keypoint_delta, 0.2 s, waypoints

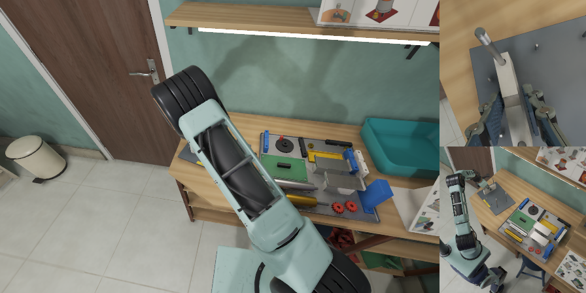R -109 677 616, 17 91 39, 91 1 -41, 30. Base. Camera 737, 0 77 64, 100 0 0

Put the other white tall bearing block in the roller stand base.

R500493501500500498500500498 B500500500
